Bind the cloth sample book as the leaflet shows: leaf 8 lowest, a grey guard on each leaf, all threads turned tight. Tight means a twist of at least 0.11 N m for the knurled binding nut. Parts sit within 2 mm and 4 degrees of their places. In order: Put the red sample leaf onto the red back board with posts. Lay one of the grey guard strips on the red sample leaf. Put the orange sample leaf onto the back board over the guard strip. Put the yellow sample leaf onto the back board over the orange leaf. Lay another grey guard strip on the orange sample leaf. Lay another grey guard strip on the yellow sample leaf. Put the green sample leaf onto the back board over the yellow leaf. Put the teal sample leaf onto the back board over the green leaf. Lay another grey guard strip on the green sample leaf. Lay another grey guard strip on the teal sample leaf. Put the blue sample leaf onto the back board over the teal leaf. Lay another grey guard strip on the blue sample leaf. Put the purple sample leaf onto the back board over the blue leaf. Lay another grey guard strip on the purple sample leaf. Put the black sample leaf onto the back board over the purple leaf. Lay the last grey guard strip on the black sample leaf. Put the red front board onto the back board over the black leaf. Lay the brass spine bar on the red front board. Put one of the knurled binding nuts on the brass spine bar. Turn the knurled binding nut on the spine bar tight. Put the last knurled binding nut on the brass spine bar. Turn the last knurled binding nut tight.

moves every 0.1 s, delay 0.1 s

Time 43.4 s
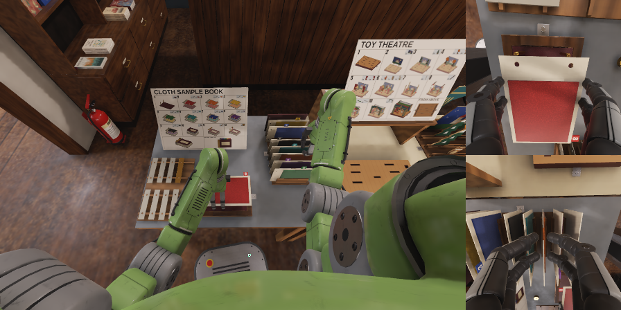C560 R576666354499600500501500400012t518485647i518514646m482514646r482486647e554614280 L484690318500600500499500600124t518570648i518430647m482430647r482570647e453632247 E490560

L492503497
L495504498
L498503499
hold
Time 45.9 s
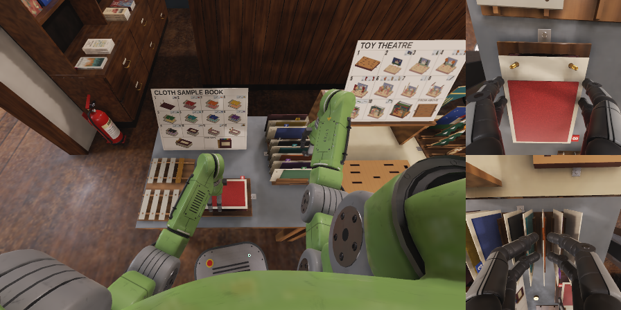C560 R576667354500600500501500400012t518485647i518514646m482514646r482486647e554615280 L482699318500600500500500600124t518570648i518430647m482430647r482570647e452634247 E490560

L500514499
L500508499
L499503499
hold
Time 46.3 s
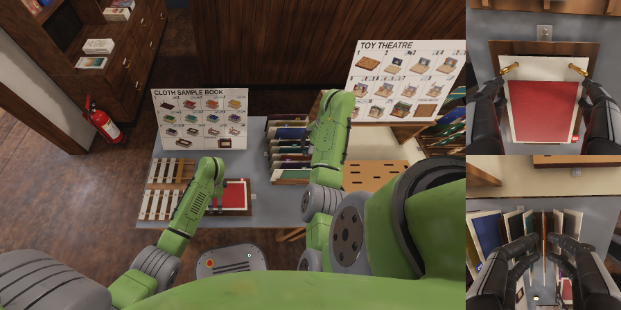C560 R576667354500600500501500400012t518485647i518514646m482514646r482486647e554615280 L482703318500600500500500600124t518569648i518430647m482430647r482569647e452635247 E490560

L499500499
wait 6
Lt500488503i500519504m500519504r500481504
Lt500499500i500500501m500500501r500500501
Lt500501500i500499500m500499500r500501500
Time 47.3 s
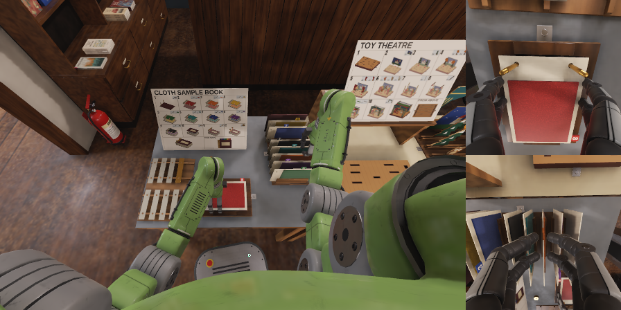C560 R576667354500600500501500400012t518485647i518514646m482514646r482486647e554615280 L482703318500600499500501600126t518570647i518429647m482429647r482570647e452635247 E490560

L499499499t500501500i500499500m500499500r500501500
L500498499t500502500i500499500m500499500r500502500
L500495499t500502500i500498500m500498500r500502500
L500480499t500508496i500493496m500492496r500507496
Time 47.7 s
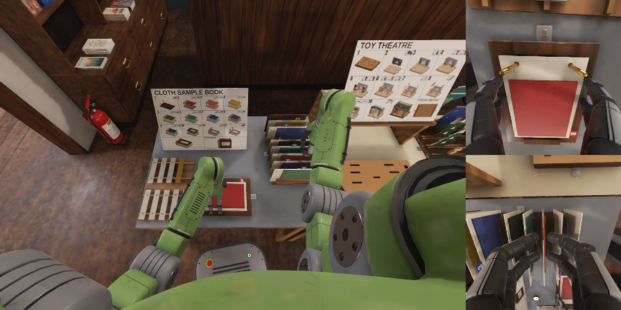C560 R576667354500600500501500400012t518485647i518514646m482514646r482486647e554615280 L482703318500600500500500600126t518573647i518426646m482426647r482573647e452635247 E490560

L499467499r500507496
L499474499i500495497m500495497
L499489499
hold
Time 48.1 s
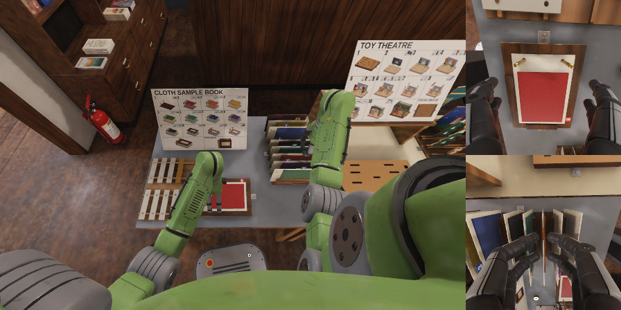C560 R576667354500600500501500400012t518485647i518514646m482514646r482486647e554615281 L482694318500600500500500600126t518580643i518420643m482420643r482580643e452633246 E490560

hold
L499493499500506500500t500493504i500503502m500503502r500498502
L497486498500513500500t500488504i500508504m500509504r500492504
L490484496500522500500t500487502i500512503m500512503r500487503
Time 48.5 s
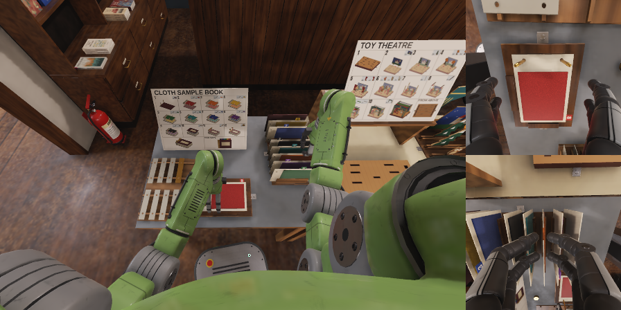C560 R576667354500600500501500400012t518485647i518514646m482514646r482486647e554615280 L481691318500600500509500600126t518574646i518422644m482423645r482578645e452632246 E490560

L483487494500528500500t500492500i500512502m500512502r500486502
L477493493500531500500t500498499i500511500m500511500r500489500
L474497492500532500500t500501500i500511500m500512500r500489500
L472500491500532500500t500501500i500512500m500512500r500489500
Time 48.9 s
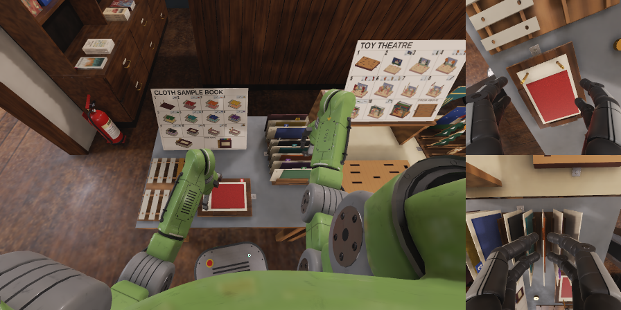C560 R576667354499600500501500400012t518485647i518514646m482514646r482486647e554615281 L473687316501600500549500587113t518567646i518438646m482439647r482561647e450630242 E490560

L472500492500532501500t500495500i500513500m500512500r500488500
L472500492500532501500t500489500i500513500m500512500r500489500
L472500491500532500500t500488500i500512500m500512500r500489500
L472501491500532500500t500489500i500512500m500512500r500488500
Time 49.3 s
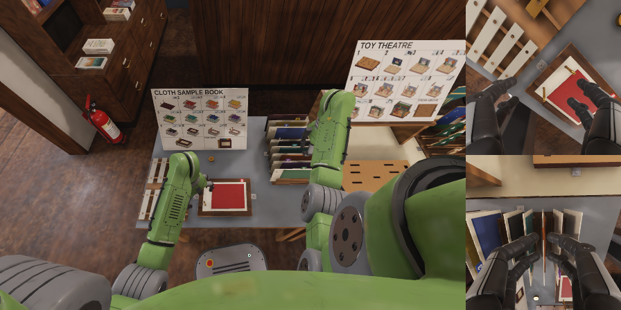C560 R576667354499600500501500400012t518485647i518514646m482514646r482486647e554615280 L462688312501600500582500557088t518557646i518453646m482453647r482547647e448628236 E490560

L473505491500531501500t500490500i500512500m500512500r500488500
L474516492500531501500t500490500i500512500m500512500r500488500
L475526493500531500500t500490500i500512500m500512500r500488500
L480527494500526500500t500490500i500512500m500512500r500488500
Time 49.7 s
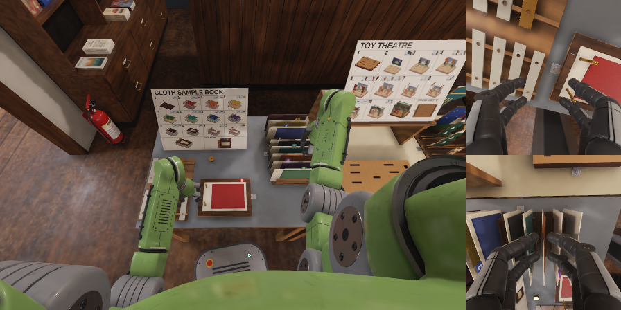C560 R576667354500600500501500400012t518485647i518514646m482514646r482486647e554615281 L451694310501600499599500516061t518544646i518467646m482467647r482533647e448627233 E490560

L486522495501519501500t500489500i500510500m500506500r500489500
L493512497501510501500t500488500i500505500m500505500r500494500
L497505498t500488500i500503500m500504500r500496500
Lt500489500i500502500
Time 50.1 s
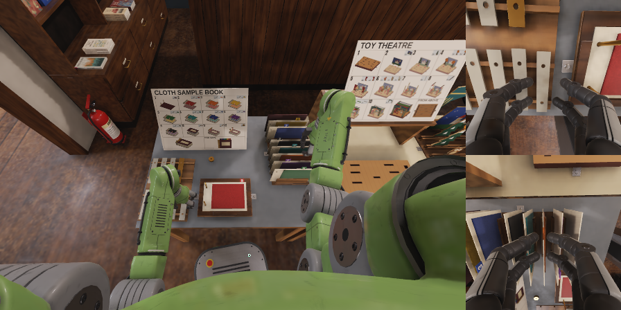C560 R576667354500600500501500400012t518485647i518514646m482514646r482486647e554615280 L447700309500600500600500498038t518530647i518476646m482475647r482523647e448629232 E490560

L500499499t500495499i500511497m500511497r500490497
Lt500499500i500501500m500501500r500500499
Lt500497499i500503499m500504499r500497499
Lt500489497i500510496m500511496r500489496
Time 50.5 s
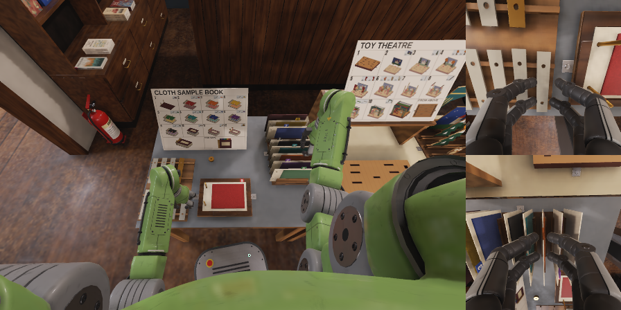C560 R576667354500600500501500400012t518485647i518514646m482514646r482486647e554615281 L447700309500600500600500499028t518524646i518481646m482481646r482519645e448629232 E490560

L500499499t500500501i500499500m500499500r500501500
Lt500502502i500494502m500494502r500506502
Lt500504502
hold
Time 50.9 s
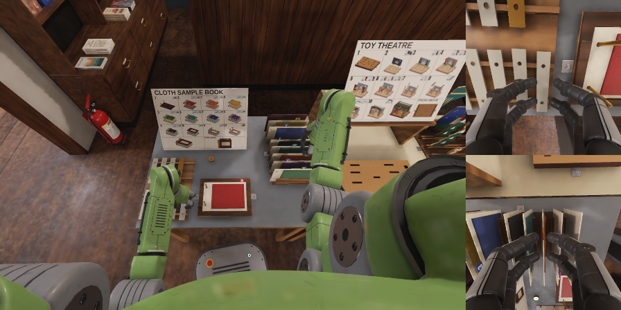C560 R576667354500600500501500400012t518485647i518514646m482514646r482486647e554615281 L447699309500600500600500499028t518523647i518479646m482479646r482521646e448628232 E490560

hold
R500504499 L500503499500501500500
R500509499 L500507500
R500514498 L500510500
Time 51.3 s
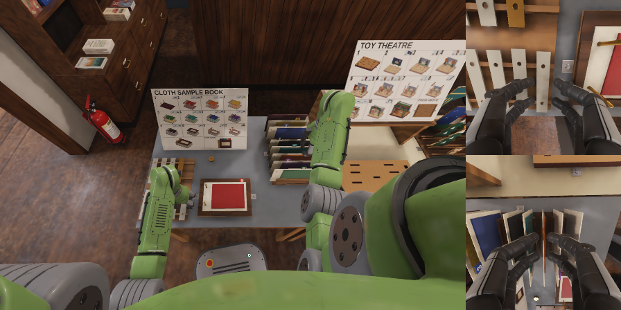C560 R576669354500600500501500400012t518485647i518514646m482514646r482486647e554616281 L447701309500600500600500498029t518522647i518478646m482478647r482522647e448629232 E490560

R499516498 L500511499
R499515499 L500510498
R499513499 L501508499
R500510499 L501506499501501500500
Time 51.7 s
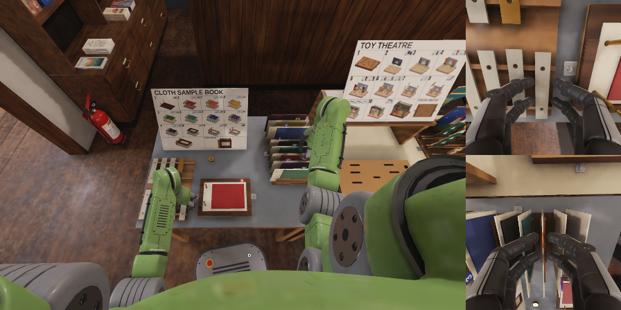C560 R576675354499600500501500400012t518485647i518514646m482514646r482486647e554618280 L448705309500600500600500498029t518522647i518478646m482478647r482522647e448630233 E490560

R500507499 L501504499
R500503499
Ri500501501m500501501
hold
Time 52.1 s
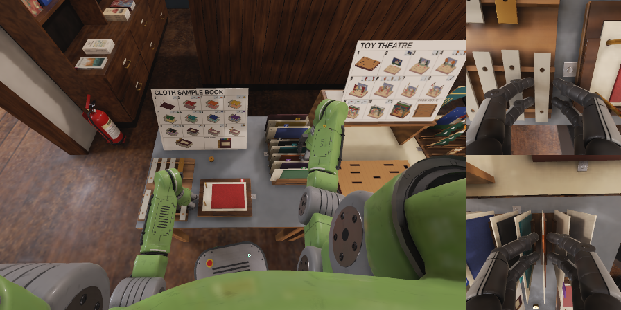C560 R576677354500600500501500400012t518485647i518513647m482513646r482486647e554619280 L448706309500600500600500497029t518522647i518478646m482478646r482522647e448630233 E490560

Rm500502501
Rt500504499i500498500m500499500r500503500 Lt500497500i500503500m500503500r500497500
Rt500506499i500495500m500496500r500505500 L500500499t500495500i500505500m500505500r500495500
Rt500506500m500496500r500505500 L500499499t500495500r500495500
Rt500504500i500495500m500496500r500505500 Lt500495500i500505500m500505500r500495500
Rt500499500i500499500m500496500r500505500 Lt500498499i500502499m500502499r500498499
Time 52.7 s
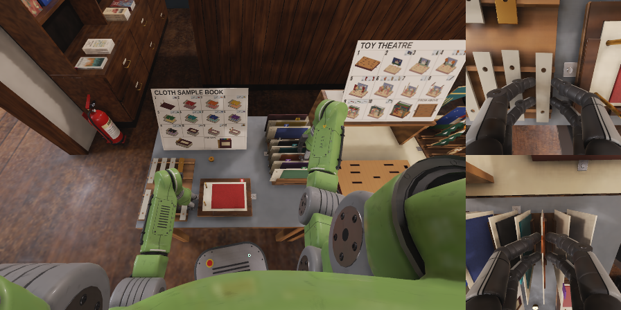C560 R576677354500600500501500400003t518491647i518510647m482510646r482490647e554619280 L448706309500600500600500497022t518518647i518481647m482481647r482519647e448630232 E490560

Rt500501499i500498499m500499499r500502499 Lt500494498i500509497m500509497r500491497
R500498499t500507497i500490496m500492496r500509496 L500499499t500489495i500517493m500516493r500484493
R500492499t500512495i500483492m500485492r500516491 L500494500t500486494i500521492m500520492r500480492
R499484499t500514493i500480489m500481490r500520489 L502486500i500520492
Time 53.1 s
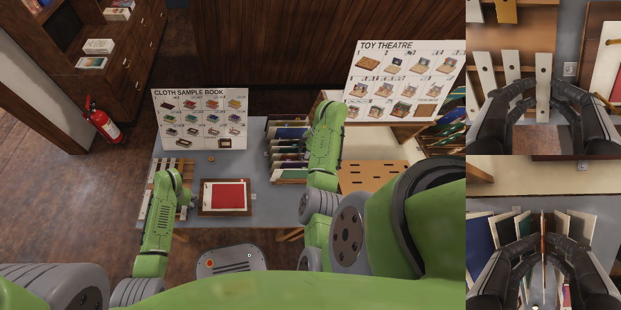C560 R576677354500600500501500400001t518492646i518509647m482509646r482492647e554619280 L448706309500600500600500497019t518517646i518482646m482482646r482517646e448630232 E490560

R495475499500500501500t500513494i500480490r500519490 L505474502
R489470499500500503500m500482491r500518491 L510465505i500519492
R475475498500500508500 L516463510500499500500
R459483498499500513500 L521469514
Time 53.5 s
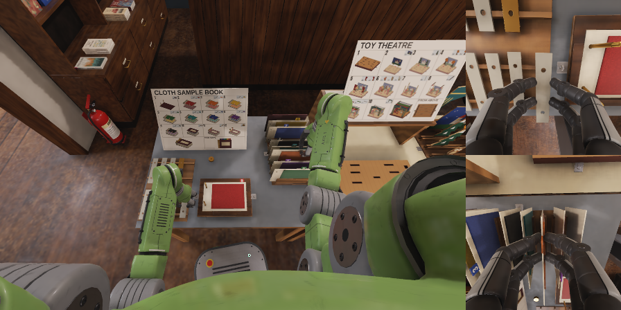C560 R573667354497600501501501400000t518493646i518508646m482508645r482493646e553615280 L451694310500600501600500497019t518517646i518482646m482482646r482517646e448627234 E490560

R449490499499500515500 L527483518499498499500
R445493499500500514500 L530496520499498499500
R443495499500500512500 L525504515
R443495498500500510500 L516504509
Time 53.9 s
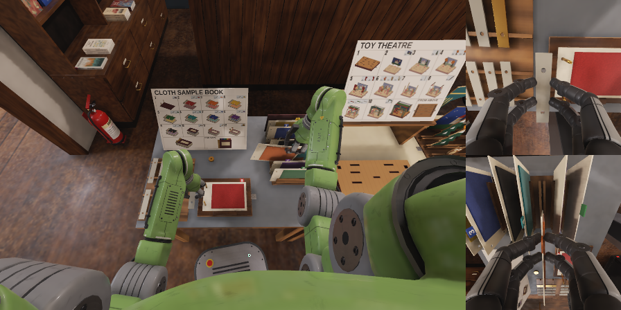C560 R552663353479598500501500400000t518493646i518508646m482508645r482493646e550616279 L462689318500600500600500499019t518517646i518482646m482482646r482517646e449627243 E490560

R447492498500500509500 L507502503
R454487499500500508500 L502500500
R469481502500500506500
R484480504
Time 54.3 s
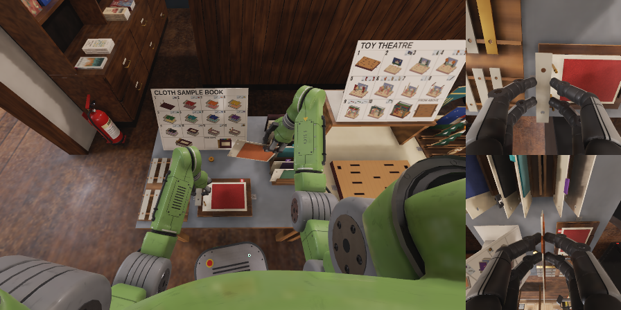C560 R532659354468595500501500400000t518493646i518508646m482508645r482493646e547617279 L465690319500600500600500499019t518517646i518482646m482482646r482517646e450627244 E490560

R495486503
R499494501500500501500
L500500499
R500499499500500501500
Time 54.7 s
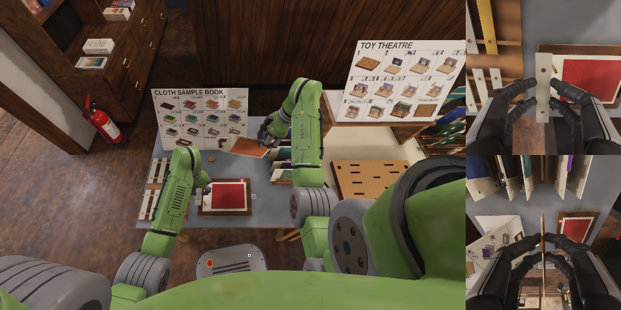C560 R529655355466594500501500400000t518493646i518508646m482508645r482493646e547615280 L465690320500600500600500499019t518517646i518482646m482482646r482517646e450627244 E490560

hold
hold
L503500498
R500500499 L507501497501500501500
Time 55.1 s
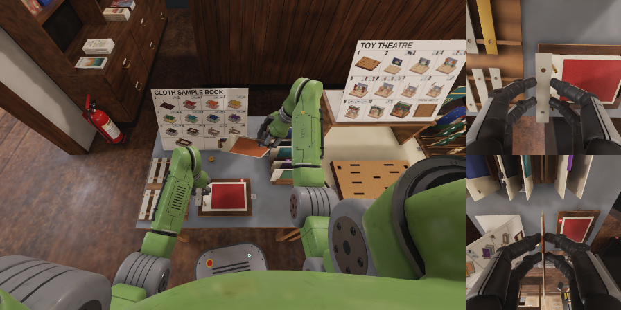C560 R529655355466594500501500400000t518493646i518508646m482508645r482493646e547615280 L465690320500600500600500499019t518517646i518482646m482482646r482517646e450627244 E490560

L510502496
L511503496
L509504497
L506504498
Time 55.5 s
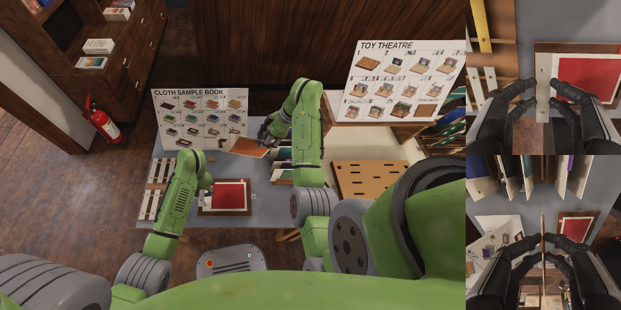C560 R529655355466594500501500400000t518493646i518508646m482508645r482493646e547615280 L469691318499600501600501499019t518517646i518482646m482482646r482517646e450628243 E490560

L502504498
L500504498
hold
L500500499
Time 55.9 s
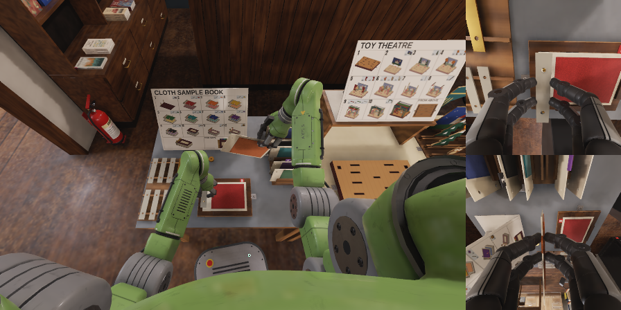C560 R529655355466594500501500400000t518493646i518508646m482508645r482493646e547615280 L470693318499600501600501499019t518517646i518482646m482482646r482517646e450628243 E490560

hold
hold
L501501499
Rt500514493i500480490m500483492r500517492 L501503499
L501505499
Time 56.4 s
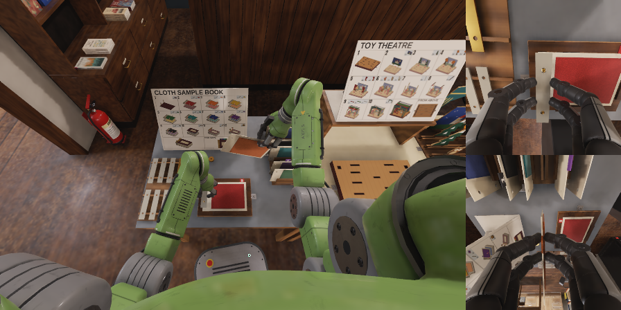C560 R529655355466594500501500400000t518493646i518508646m482508645r482493646e547615280 L470693318499600501600501499019t518517646i518482646m482482646r482517646e450629243 E490560

L500506499
hold
L499502499
hold
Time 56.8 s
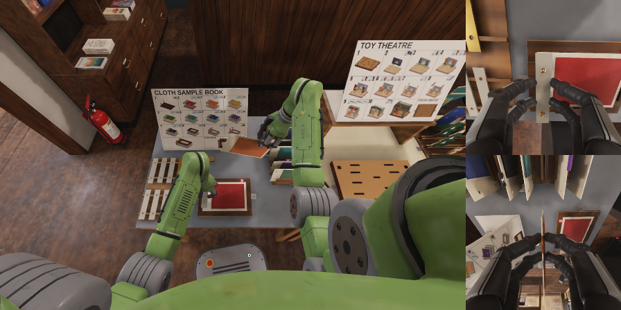C560 R529655355466594500501500400000t518493646i518508646m482508646r482492646e547615281 L471695318499600501600501499019t518517646i518482646m482482646r482517646e450629244 E490560

hold
L499500499
L499498499
L499497499
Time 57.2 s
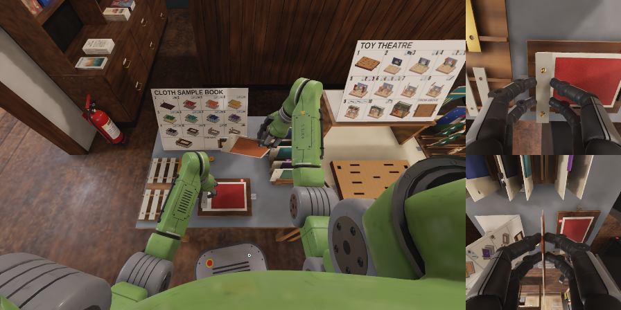C560 R529655355466594500501500400000t518493646i518508646m482508646r482492646e547615280 L470695318499600500600501499019t518517646i518482646m482482646r482517646e450629243 E490560

L499496500
L499498499
L500501499
L500503499
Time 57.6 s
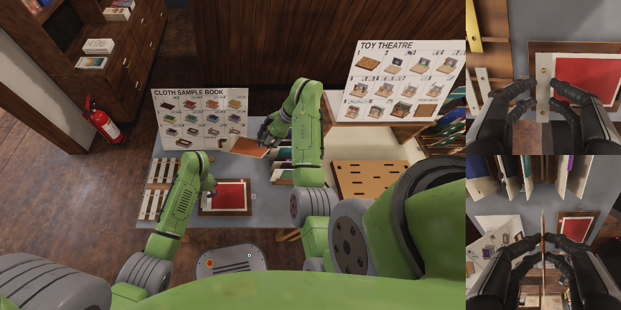C560 R529655355466594500501500400000t518493646i518508646m482508646r482492646e547615280 L470694318499600501600501499019t518517646i518482646m482482646r482517646e450629243 E490560

L500504499
hold
hold
hold
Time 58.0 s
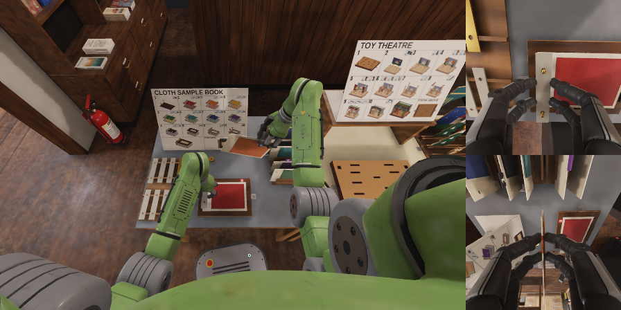C560 R529655355466594500501500400000t518493646i518508646m482508646r482492646e547615280 L470695318499600501600501499019t518517646i518482646m482482646r482517646e450629243 E490560

L500504499
L500509499
L499514499
L499516499
L500514499
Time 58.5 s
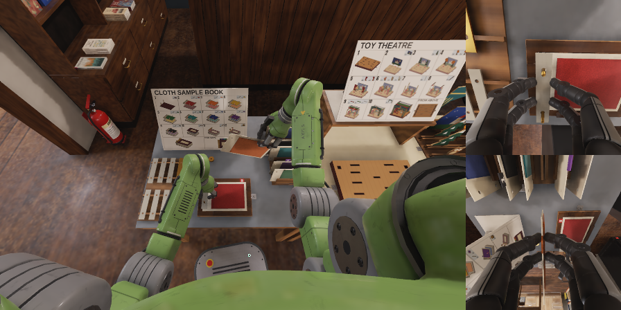C560 R529655355466594500501500400000t518493646i518508646m482508646r482492646e547615280 L470700318499600500600501499019t518517646i518482646m482482646r482517646e450630244 E490560

L500509499
hold
hold
hold
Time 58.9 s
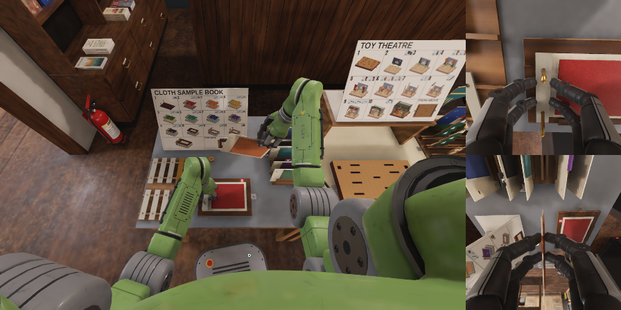C560 R529655355466594500501500400000t518493646i518508646m482508646r482492646e547615280 L470703318499600500600501499019t518517646i518482646m482482646r482517646e450631244 E490560

Lt500490496i500514495m500514495r500486495
L500499499t500497499i500505499m500505499r500495499
Lt500501500i500499500m500499500r500501500
L500498499t500501500i500499500m500499500r500501500
Lt500501500i500498500m500498500r500501500
R499499498 L500496499t500502500i500498500m500498500r500502500
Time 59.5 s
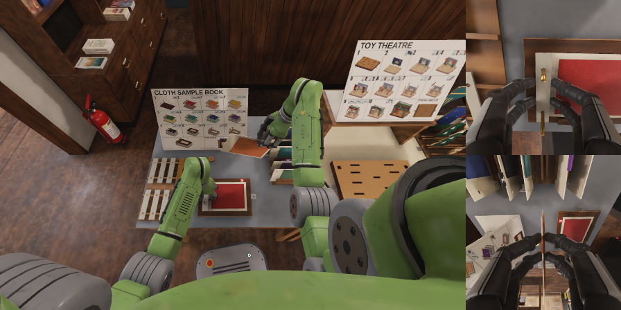C560 R529655355466594500501500400000t518493646i518508646m482508646r482492646e547615280 L470702318499600501600501499023t518519647i518480646m482480646r482519647e450631244 E490560

R497499497 L499491499t500506500i500495500m500494500r500506500
R492498494 L500483499t500511500i500489500m500489500r500511500
R482497487 L500475499501499500500t500515500i500485500m500485500r500516500
R474496482 L501469500503498500500t500517500i500482500m500482500r500518500
